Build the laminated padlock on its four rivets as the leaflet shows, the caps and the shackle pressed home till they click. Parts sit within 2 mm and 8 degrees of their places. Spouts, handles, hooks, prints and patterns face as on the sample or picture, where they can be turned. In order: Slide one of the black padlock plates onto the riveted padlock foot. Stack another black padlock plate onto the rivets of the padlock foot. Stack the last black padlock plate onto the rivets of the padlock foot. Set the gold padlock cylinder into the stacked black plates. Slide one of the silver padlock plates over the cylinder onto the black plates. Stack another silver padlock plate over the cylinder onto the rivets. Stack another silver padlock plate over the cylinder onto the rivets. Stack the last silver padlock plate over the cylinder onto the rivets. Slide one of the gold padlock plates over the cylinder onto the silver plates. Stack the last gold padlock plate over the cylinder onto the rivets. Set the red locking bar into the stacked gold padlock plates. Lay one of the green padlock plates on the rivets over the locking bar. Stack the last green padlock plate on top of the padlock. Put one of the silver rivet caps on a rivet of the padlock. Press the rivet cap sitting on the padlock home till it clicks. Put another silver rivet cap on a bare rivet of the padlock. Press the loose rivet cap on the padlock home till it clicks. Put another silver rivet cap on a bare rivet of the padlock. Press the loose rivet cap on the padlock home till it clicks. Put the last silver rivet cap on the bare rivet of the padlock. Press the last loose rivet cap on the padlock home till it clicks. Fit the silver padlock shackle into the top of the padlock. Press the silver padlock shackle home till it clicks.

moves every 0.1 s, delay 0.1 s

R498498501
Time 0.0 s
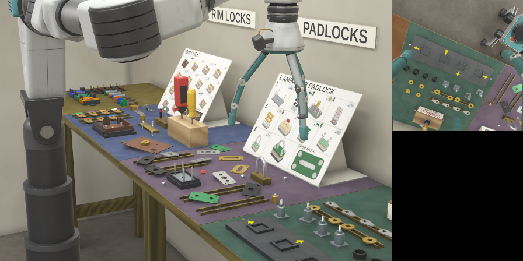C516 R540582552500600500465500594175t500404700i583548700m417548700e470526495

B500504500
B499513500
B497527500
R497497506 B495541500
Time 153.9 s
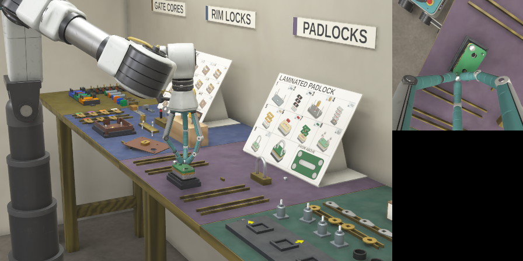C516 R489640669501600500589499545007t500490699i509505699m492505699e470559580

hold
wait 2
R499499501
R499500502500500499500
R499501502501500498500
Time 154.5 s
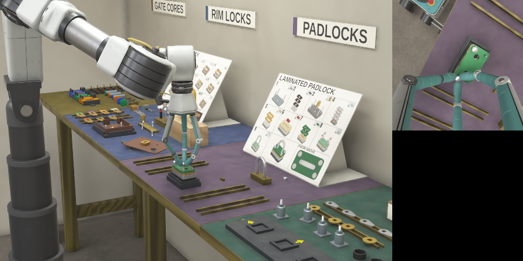C516 R489640669501600500589499545007t500490699i509505699m492505699e470560580

R498503501
R499504500
R499505500
R499506501
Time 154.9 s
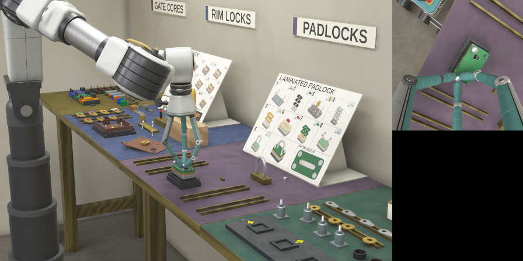C516 R489642669502600501589498545007t500490699i509505699m492505699e469560580

Rm507495497
hold
hold
hold
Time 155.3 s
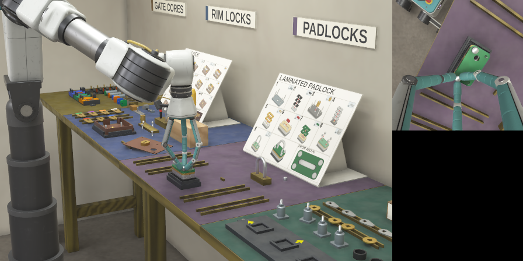C516 R489643670502600501589498545007t500490699i509505699m492504699e469561580

Rt500503499i496497498m504498498
Rt500501500i500500501m501500500
Rt500499500i501501500m499500500
Rt500498500i501501500m499501500
Rt500498500i502501500m498501500
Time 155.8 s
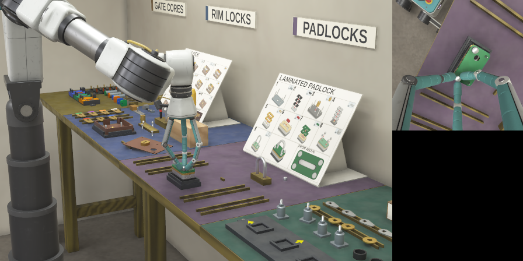C516 R489643670502600501589498545010t500489699i511506699m490505699e469561580

Rt500498500i502501500
Rm497501500
Rt500498500m498501500
R499495501m498501500
R499488501i501500500m499501500
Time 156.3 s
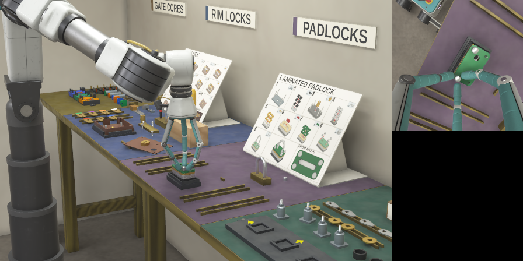C516 R489643670502600501589498545016t500485699i513507699m487507699e469561580

R499486501t500504500i496498500m504498500
R498490501499500501500m504498500
Ri496498500m504498500
R498499501t500504500i496497500m504498500
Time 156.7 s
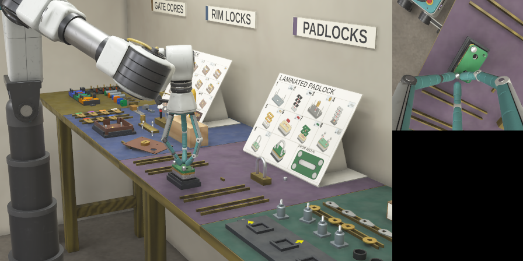C516 R489640670501600501589499545009t500489699i509505699m491505699e469560580

R498500501i496497500m504498500
R498501501t500504500i496498500m504498500
R498503501t500504500i496498500m504498500
R499506501m504498500
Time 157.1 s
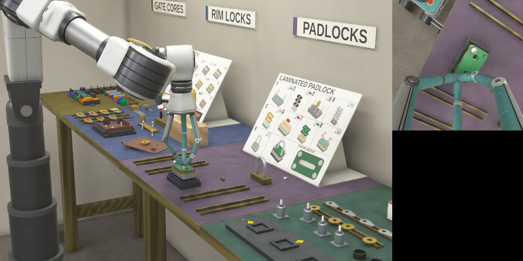C516 R489640670501600500589499545000t500493699i505503700m494503700e469560581

R499508500t500504500
R499508500t500504498i493496497m507496497
R498509500t500506498i490495496m509495496
R498511500t500507497i489494495m510494495
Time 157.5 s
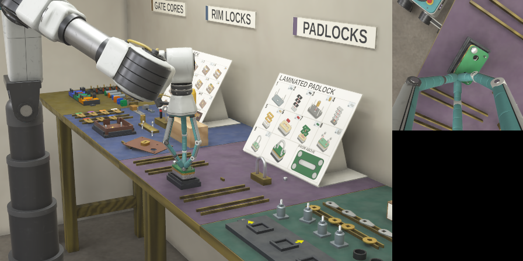C516 R489642670501600501589498545000t500494699i505503700m495503700e469561581

R498512500499500501500
R498511500
R498509500
R498505499
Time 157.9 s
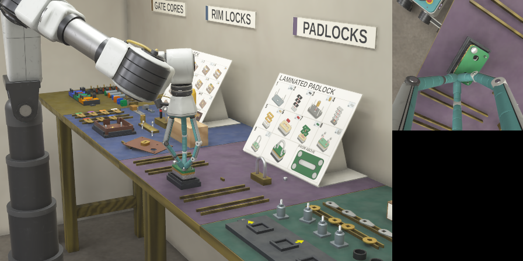C516 R489642670502600500589498545000t500494699i505502699m494502699e469561581

R498500499t500506498i491495497m509496497e500495496
R497495499t500501500i497499499m504499499
R497492500t500496501i503502500m497502500
Rt500494501i506503500m495503500
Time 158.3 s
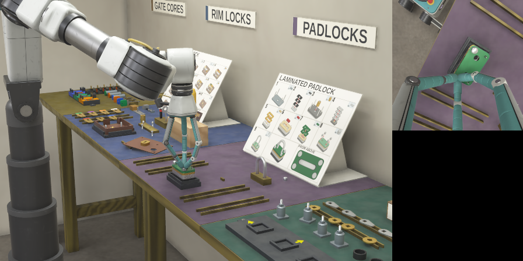C516 R489641670501600500589500545001t500493699i506503699m494503699e470560581

hold
hold
Rt500499500
hold
R502496501t500494500i504503500m495503500
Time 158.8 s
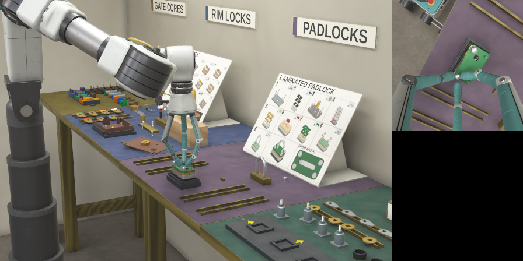C516 R489640670501600500589500545012t500488700i511506699m489506699e470559581

R509492502t500494500i505503500m494503500
R521490504500499500500
R534490506500497500500
R546492509500496500500
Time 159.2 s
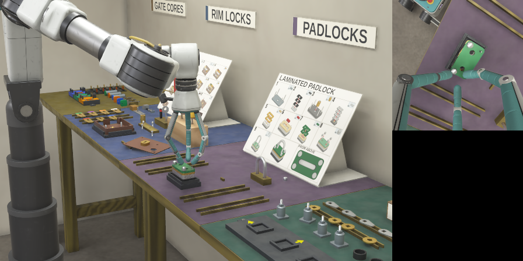C516 R495638670500600500589500546024t500482700i516509700m484509699e472558582

R554493510500496500500
R559493510500496499500
R559493510500496499500
R560493510500496499500e517493527
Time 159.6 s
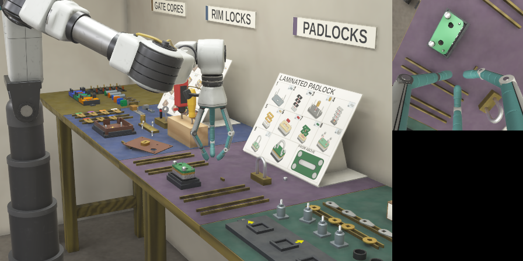C516 R512636673500600500587500550024t500482700i516509700m484509699e476558588

R559493511500496499500
R560493511500496499500
R559493511500496499500
R560493510500496499500
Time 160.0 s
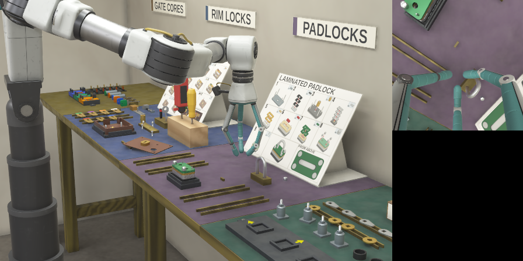C516 R533635677500600500584500554024t500482700i516509700m484509699e482556599

R560493510500496499500
R557497510500496499500
R552505509500496499500
R539515506
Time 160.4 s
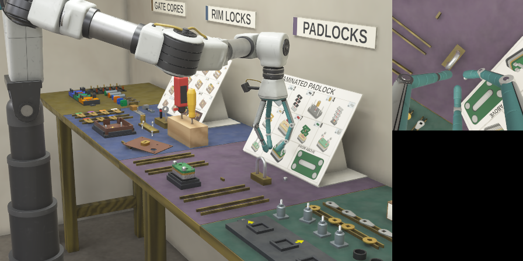C516 R554633680500600500581500558024t500482700i516509700m484509699e488554614

R522527503e503506531
R508531501
R501530500
R499521500
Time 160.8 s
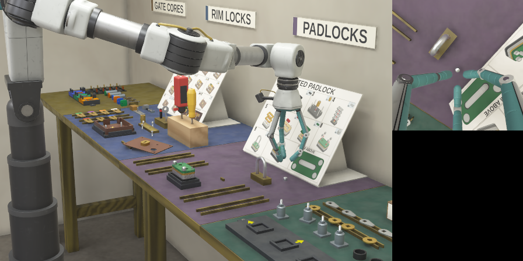C516 R563644681500600500580500560024t500482700i516509700m484509699e489556627

R498512500
hold
hold
hold
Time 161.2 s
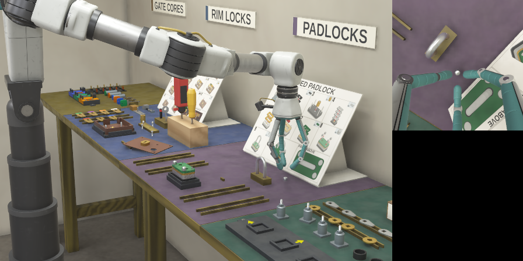C516 R563647681501600500580500560024t500482700i516509700m484509699e489558627

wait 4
R498497501
hold
hold
hold
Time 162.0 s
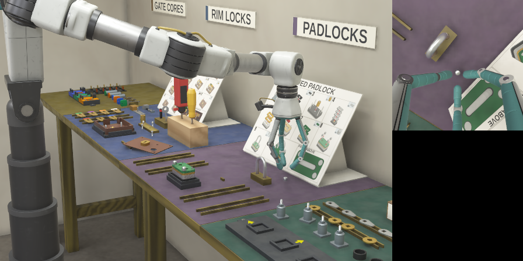C516 R563647681501600500580499560024t500482700i516509700m484509699e489557627

R498505500
R499512500
R499519500
R499520499
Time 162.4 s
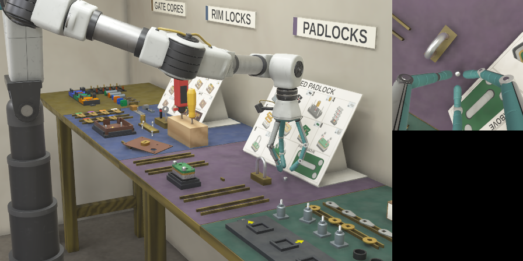C516 R563649681501600500580499560024t500482700i516509700m484509699e488558628

R498518500
R498514500
R498508500500500500500
hold
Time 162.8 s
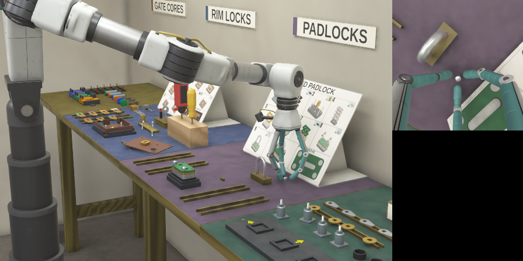C516 R563656681500600500580500560024t500482700i516509700m484509699e487561631

hold
Rt500503500i498499500m502499500
Rt500505500i496497500m504498500
Rt500505500m504498500
Rt500504500i496498500m504498500
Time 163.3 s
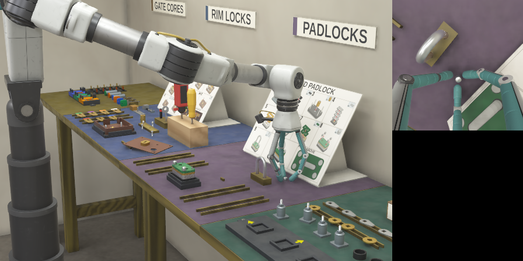C516 R563656681500600500580500560017t500485700i513507699m486508699e487562631

Rt500503499i497498499m503498499
Rt500507498i492495497m508495497
Rt500508497i490495496m509495496
Rm508496497
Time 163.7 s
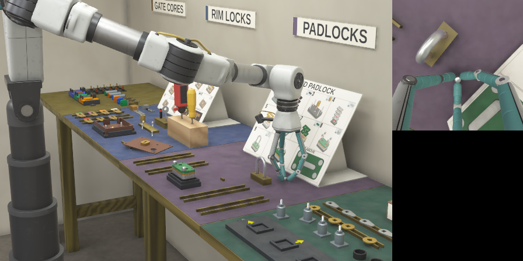C516 R563656681500600500580500560009t500489699i510505699m490506699e487562631

Ri492496497
hold
Rt500505499
hold
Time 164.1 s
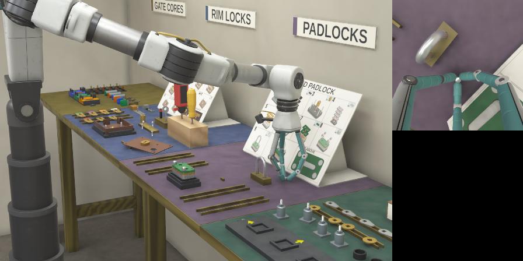C516 R563656681500600500580500560008t500491698i509505699m490505698e487562631

hold
R499495501
R499493501
R499490501
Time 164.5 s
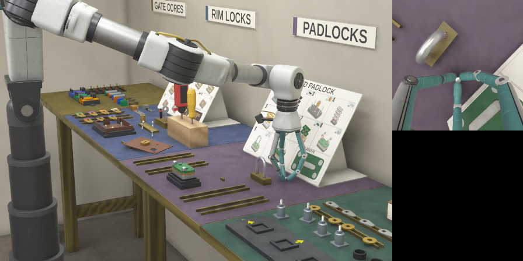C516 R563656681500600500580500560008t500491699i509505699m490505698e487561631

R498488500
R498482500
R498475500
R499465500e505484491
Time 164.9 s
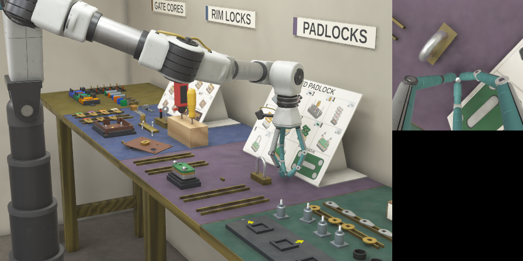C516 R563653681500600500580500560008t500491699i509505699m490505698e488560630

R498458501e506480490
R495452500500499500500
R489453500500497501500
R473465497500491501500
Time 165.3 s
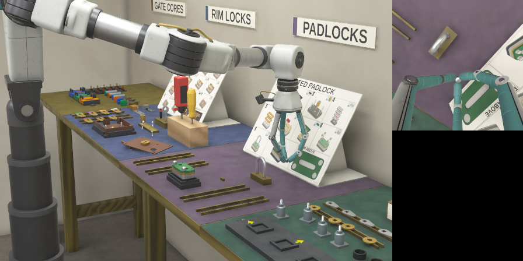C516 R562638681501600500580499560008t500491699i509505699m490505698e490553623

R456482495500484501500
R442497492500479500500
R437503492500477500500e486503452
R436506492500477500500
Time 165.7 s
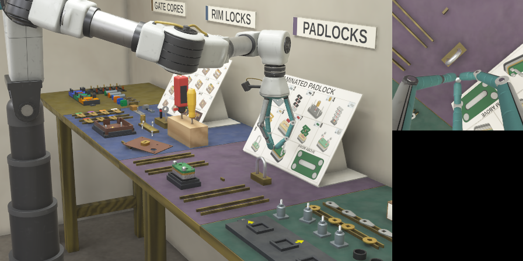C516 R548632679501600500567499574008t500491699i509505699m490505698e486553607

R436507493500477501500
R436508493500477501500
R436508493500477501500
R436508492500477501500
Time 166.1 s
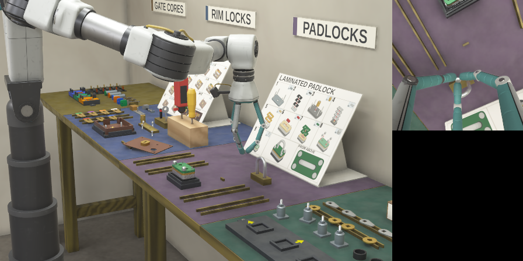C516 R526635676501600500544499590008t500491699i509505699m490505698e481554594

R437508492500477501500
R440507493500478501500
R445507494500480501500e488499480
R456507495500484501500
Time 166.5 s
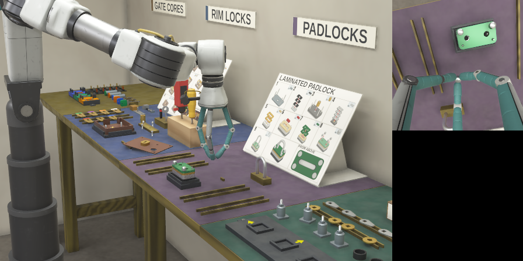C516 R508637674501600501522499598008t500491699i509505699m490505698e476555587

R468507496500489501500
R481506498500494500500
hold
R497500501500499500500
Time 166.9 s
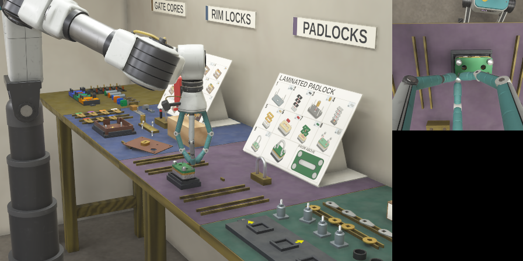C516 R495640672500600501506499600008t500491699i509505699m490505698e474555583

Rt500505498i491496497m508497498
hold
hold
hold
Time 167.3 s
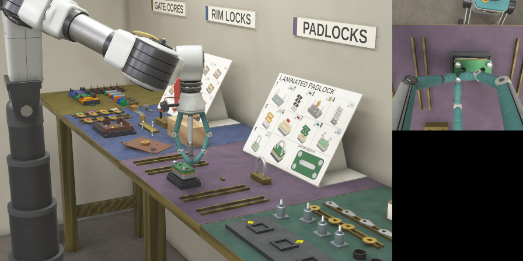C516 R495640672500600501505499600008t500491698i509505699m490506699e474556583

R499499500
R500499500
hold
hold
